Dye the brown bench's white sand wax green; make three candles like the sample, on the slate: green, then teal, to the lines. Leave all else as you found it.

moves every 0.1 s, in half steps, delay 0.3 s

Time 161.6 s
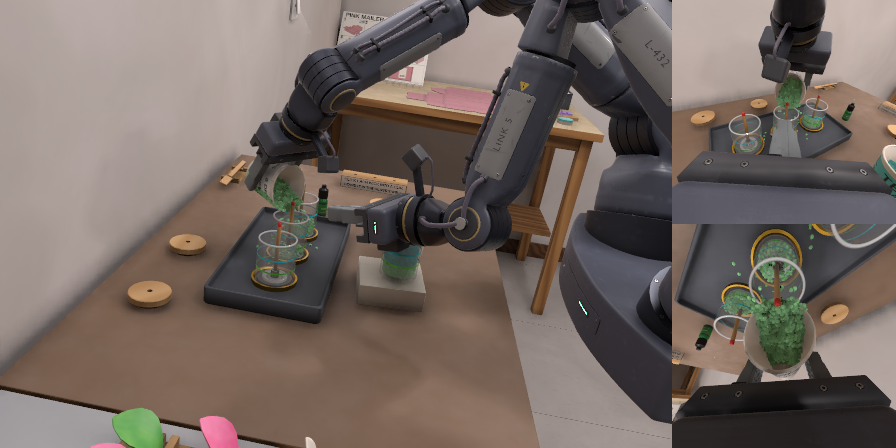C523 R482587491460580544426500433051e566496490 L509586463424527559562501579000e572494438

R504488491507498506500
R500510500481500483500
R498504508495500495500
R505484497520500519500
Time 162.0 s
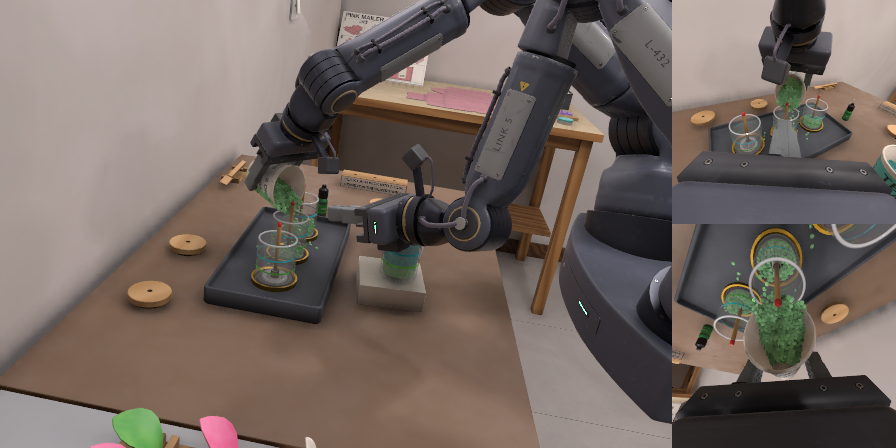C523 R482587490460580545426500433051e566496490 L509586463424527559562501579000e572494438

R506490491506500508500
R500514502478500481500
R495518511476500478500
hold
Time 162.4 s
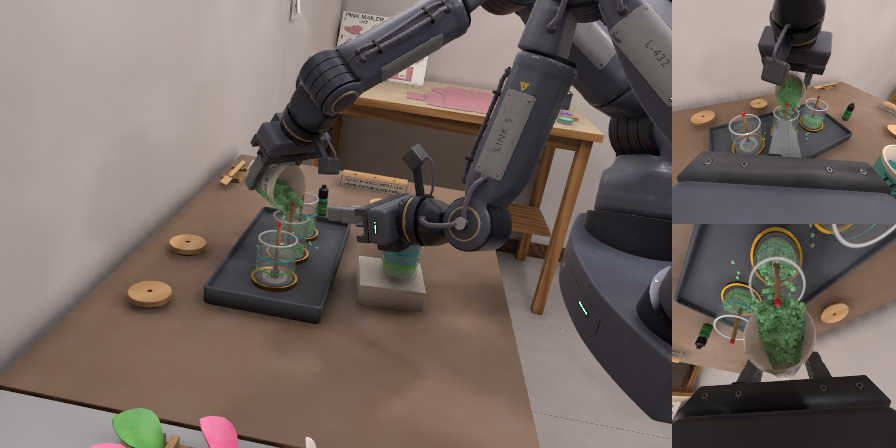C523 R482586490459579545426500433051e566496489 L509586463424527559562501579000e572494438

R503494497500500502500
R503494497502500502500
hold
hold
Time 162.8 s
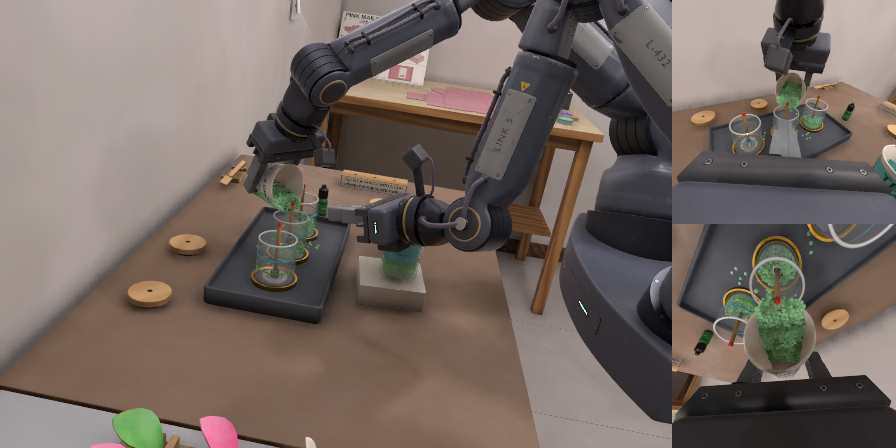C523 R481589492469588535425500433051e564499495 L509586463424527559562501579000e572494437

hold
hold
hold
hold
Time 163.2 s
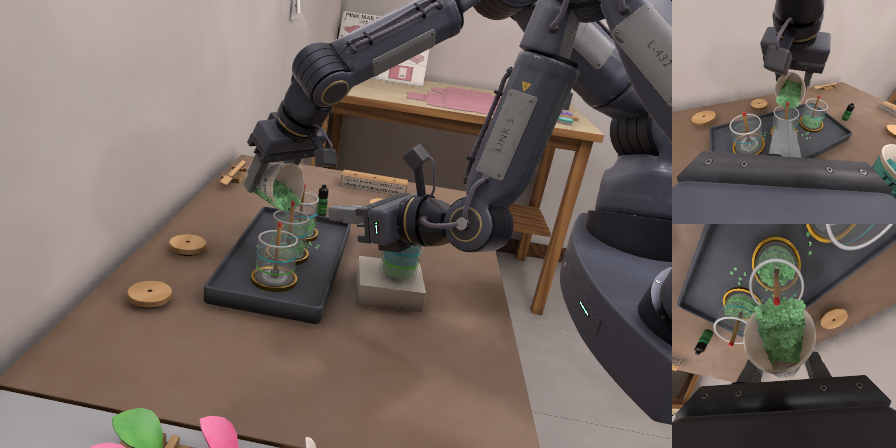C523 R481589491468588535426500433051e564499495 L510586463424527559562501579000e572494437

R507482495524500520500
R510468490540500534500
R506486491512500511500
R497514505478500481500
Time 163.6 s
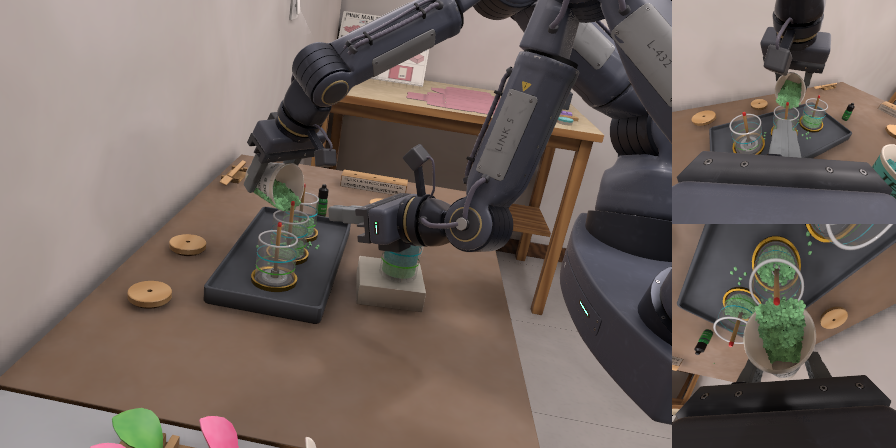C523 R481589491468588535425500433051e564499495 L510586463424527559562501579000e572494437

R498508510490500491500
R505486497515500516500
R506492491503500505500
R500512502480500481500
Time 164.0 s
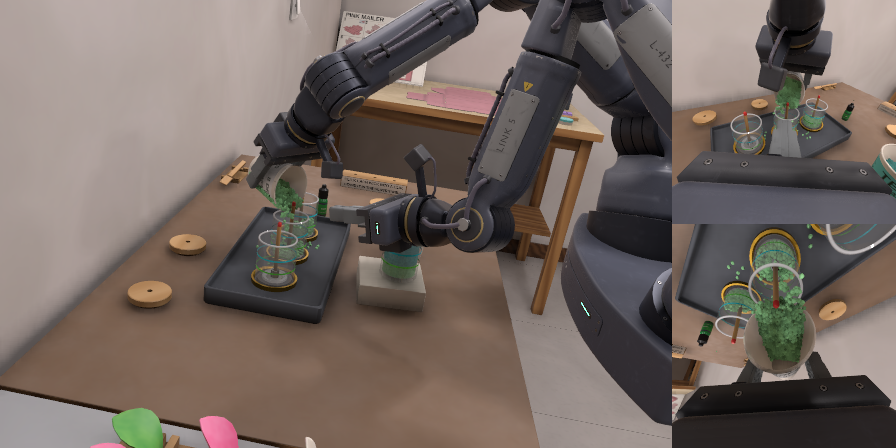C523 R482587491463583542425500434051e566497490 L510586462424527559562501579000e572494437

R498504508495500495500
R505484497522500519500
R506490491506500508500
R500512500478500481500
